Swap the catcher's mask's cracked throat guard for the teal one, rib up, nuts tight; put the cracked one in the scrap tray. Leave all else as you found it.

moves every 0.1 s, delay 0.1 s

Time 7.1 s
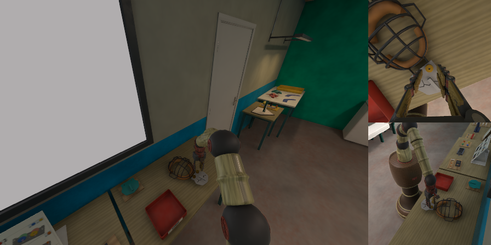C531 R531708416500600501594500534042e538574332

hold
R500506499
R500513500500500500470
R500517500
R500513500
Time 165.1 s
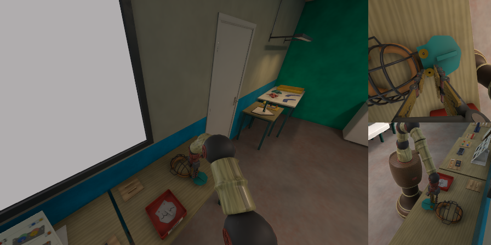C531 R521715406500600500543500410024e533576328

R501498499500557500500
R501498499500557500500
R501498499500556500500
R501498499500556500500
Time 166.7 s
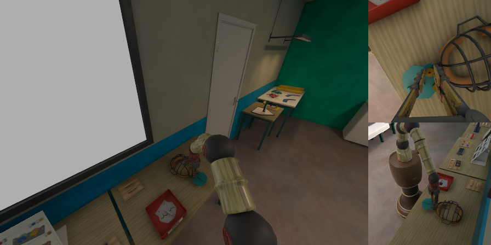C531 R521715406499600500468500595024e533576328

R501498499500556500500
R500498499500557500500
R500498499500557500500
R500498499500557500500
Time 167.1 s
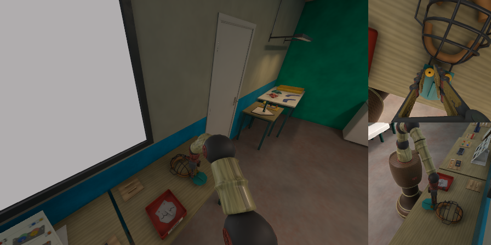C531 R521715406499600500547500588024e533576328

R501498499500553500513
R501498499500537500500
R501498499500518500500
R501498499500506500500
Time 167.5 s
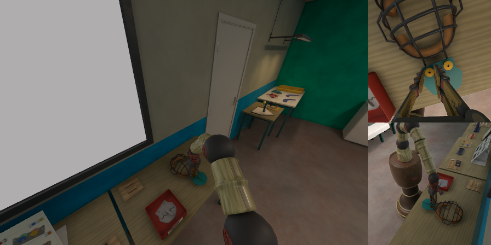C531 R521715406500600501590500543027e533576328

R501499499
hold
hold
hold
R500497499500477500500
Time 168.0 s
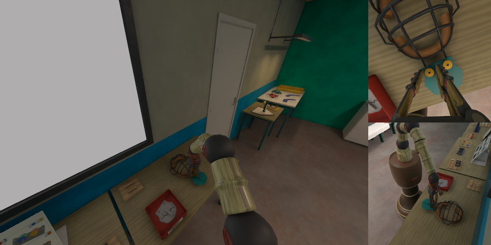C531 R521715406500600501591500541037e533576328

R500496499500454500500
R501496499500444500500
R501496499500443500500
R501496499500443500500
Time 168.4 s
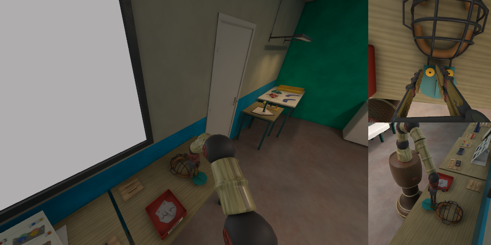C531 R521714406500600500551500586037e533575327

R501496499500443500500
R501497499500443500500
R501498499500443500500
R501499499500443500500
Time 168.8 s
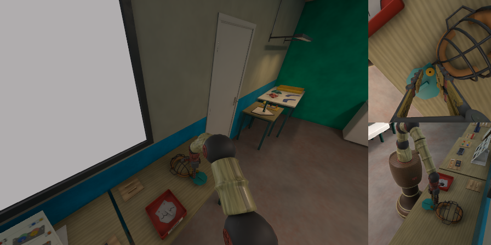C531 R521713406500600500471500596037e533575327

R501499499499443500500
R500498499499443500500
R500498499500443501500
R501498499500443501500
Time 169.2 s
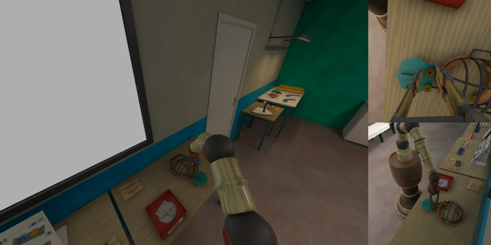C531 R521714406500600499410501544037e533575328

R501498499500443500500
R501499499500443500500
R500499499500443501500
R501498499500443501500
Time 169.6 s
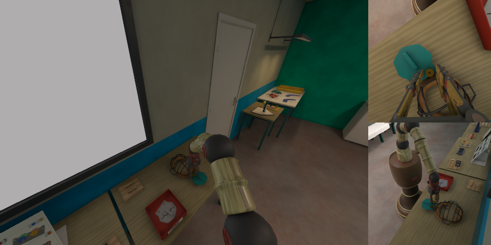C531 R521714406500600499407500464037e533575328

R501498500501443500500
R501498499501443500500
R500499499500443500500
R501498499500442500500
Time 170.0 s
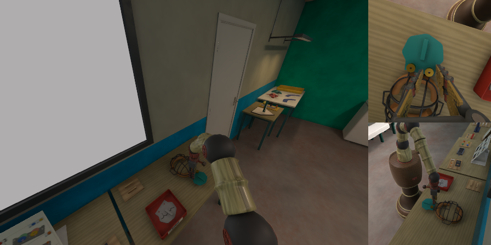C531 R521714406500600500463500407037e533575327

R501499499500442500500
R501499499500443500500
R500500499500443500500
R500500499500443501500
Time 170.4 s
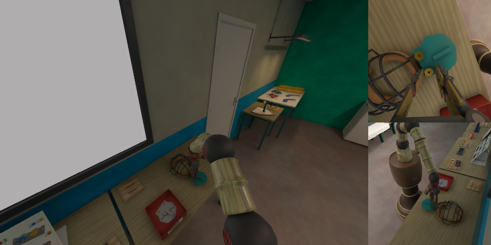C531 R521714406501600500543500410037e533575327

R501501499500443501485
R501501499500443500500
R501500499500447500500
R500499499500466500500
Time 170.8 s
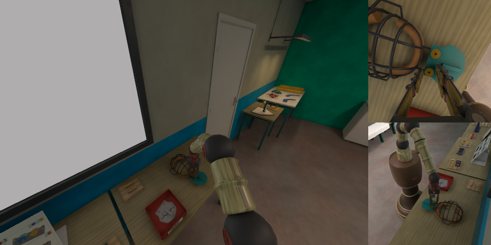C531 R521715406500600500595500470037e533576328

hold
R501498499500498500500
hold
hold
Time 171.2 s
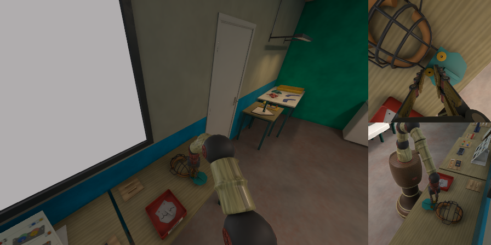C531 R521715406501600500600499490025e533576328

R501499499501523500496
R501499499501545500500
R501499499500556500500
R501499499500556500500
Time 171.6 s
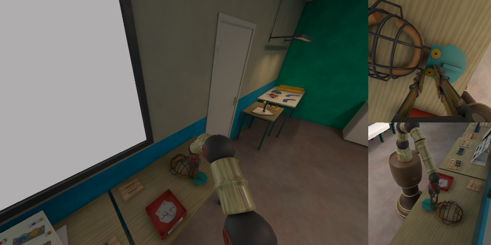C531 R521715406500600501587500451025e533576328

R501499499500557500500
R501499499500557500500
R501499499500557500500
R501499498500556500500
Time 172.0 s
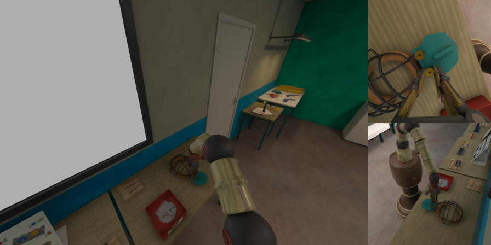C531 R521715406501600500524500403025e533576328

R501499498500556500500
R501499498500557500500
R501499499500557500500
R501499499500557500500
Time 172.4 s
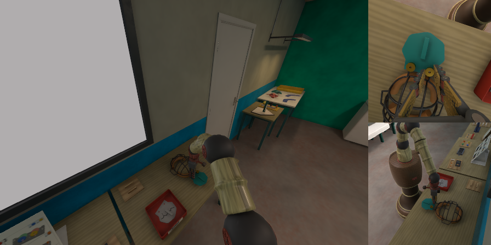C531 R521715406500600500446500416025e533576328

R501499499500557500500
R501499499500557500500
R501499499500556500500
R500499499500556500500
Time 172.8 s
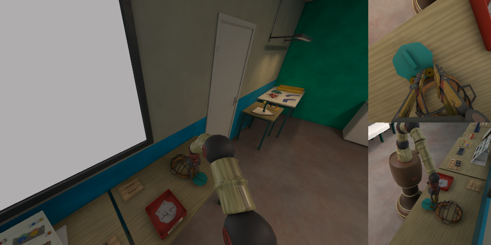C531 R521715406500600500402500482025e533576328

R500499499500557500500
R500499499500557500500
R500499499500557500500
R500499499500557500500
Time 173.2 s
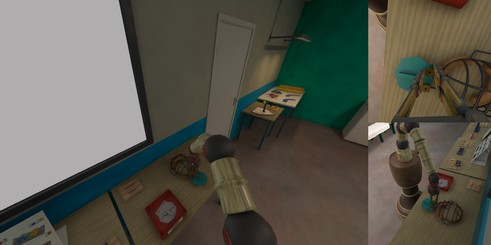C531 R521715406500600500419500559025e533576328

R500499500500556500500
R500499500500556500500
R500499500500557499500
R501499500500557499500
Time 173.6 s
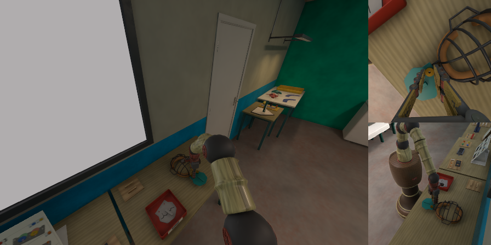C531 R521715406499600500487500599025e533576328

R501499500500557500500
R501499500500557500500
R501499500500556500500
R500499500500553500512
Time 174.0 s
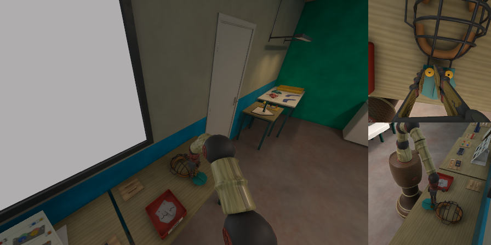C531 R521715406500600500564500577025e533576328

R500499499500537500500
R501499499500518500500
R501499499500506500500
hold
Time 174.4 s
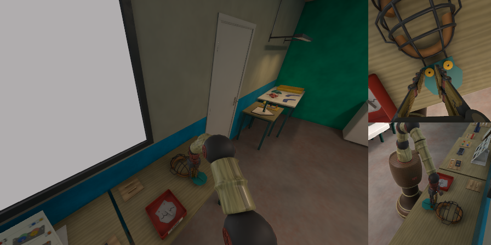C531 R521716406500600500591500542034e533576328

hold
hold
hold
R501497500500477500500
R501496500500454500500
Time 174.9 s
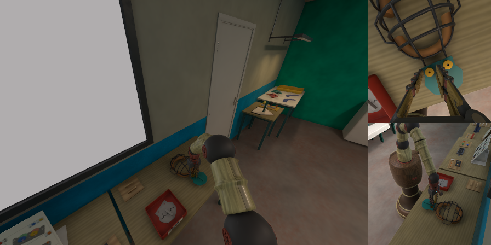C531 R521715406500600500590500543037e533576328

R500495500501444500500
R500496498500443500500
R501496498500443500500
R501497499500443501500
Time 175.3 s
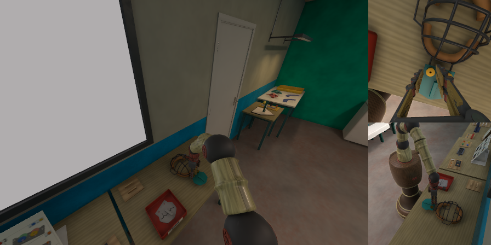C531 R521714406500600500532500595037e533575327

R501497499500443501500
R501498499500443500500
R501498499500443500500
R500499499500443500500
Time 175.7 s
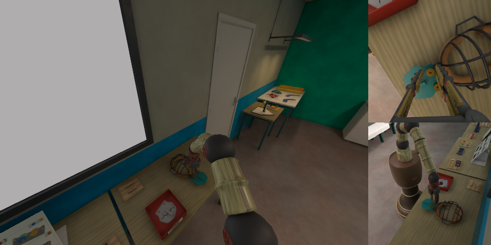C531 R521714406500600500452500588037e533575327

R501499499500443500500
R501498499500443500500
R501498499500443500500
R501498499500443500500
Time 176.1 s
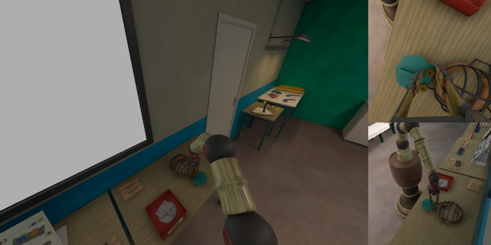C531 R521714406500600500403500525037e533575327

R500499499500443500500
R500498499500443501500
R501498499500443501500
R501498499500443500500
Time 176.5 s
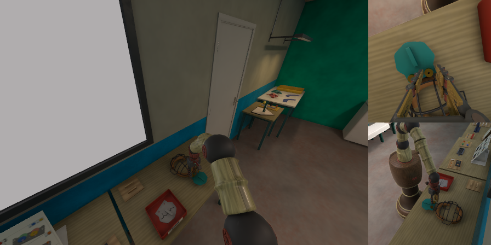C531 R521714406500600500416500446037e533575327

R501499499500442500500
R500499500500442500500
R501498500500443500500
R501498499500443500500
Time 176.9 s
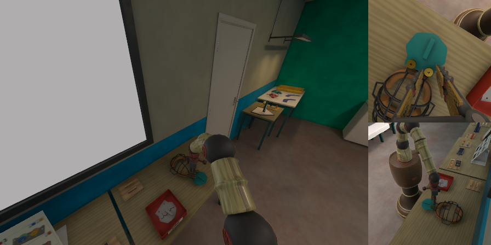C531 R521714406501600499483500401037e533576328

R501499499500443501500
R501500499500443501500
R501501499501443501500
R500501499501443500485
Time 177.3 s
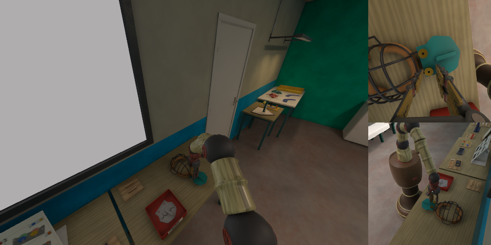C531 R521714406500600500561500421037e533576328

R500500499500443500500
R500500499500447500500
R501500499500466500500
hold
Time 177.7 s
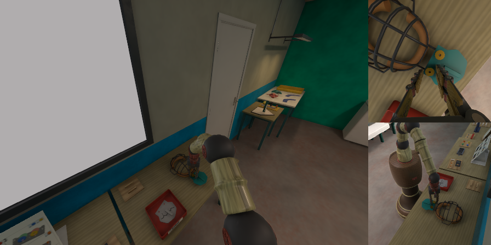C531 R521715406500600500599500485037e533576328

R501498499500498500500
hold
hold
R501498499500523500500
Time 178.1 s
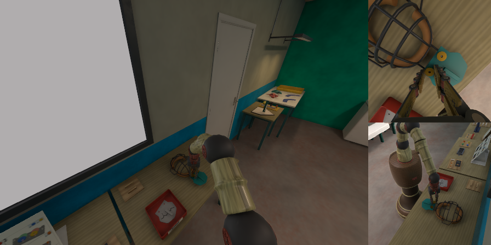C531 R521715406501600500600499490026e533576328

R501498499500545500495
R501498499500556500500
R501498499500556500500
R501498499500557500500
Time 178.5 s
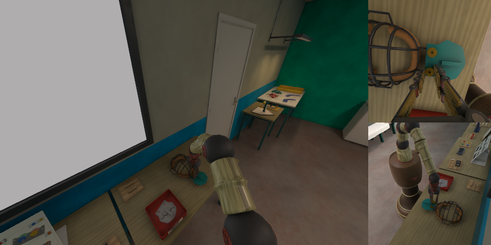C531 R521715406500600500576500434025e533576328

R501498499500557500500
R501498499500557500500
R501498499500556500500
R501498499500556499500
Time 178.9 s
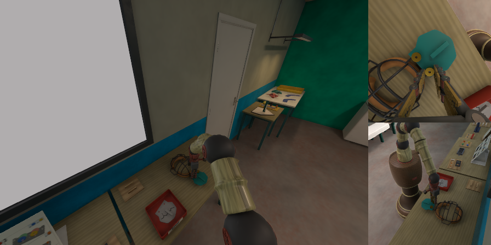C531 R521715406500600500504500400025e533576328

R501498499500557499500
R500498499500557500500
R500498499500557500500
R501498499500557500500
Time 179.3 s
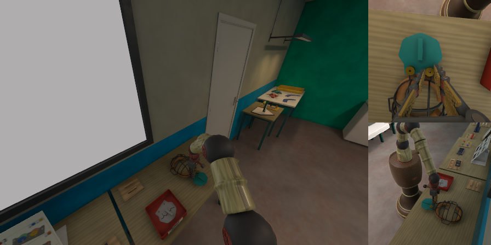C531 R521715406500600500430500428025e533576328

R501498499500557500500
R501498499500556500500
R500498499500556500500
R500498499500557500500
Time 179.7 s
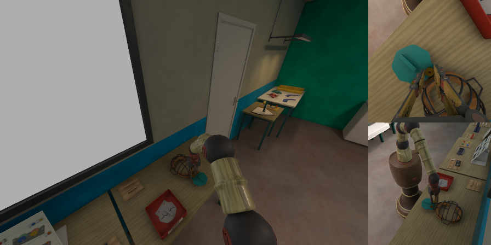C531 R521716406500600500400500502025e533576328

R500498499500557500500
R500498499500557499500
R501498499500557499500
R501498500500556500500
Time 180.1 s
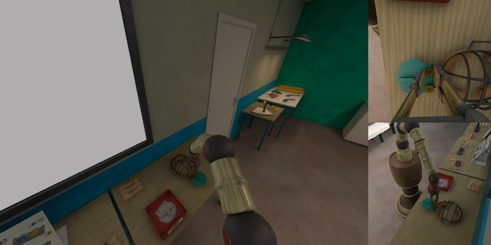C531 R521716406500600500433500574025e533576328

R501498500500556500500
R500498500500557500500
R500498499500557500500
R500498499500557500500
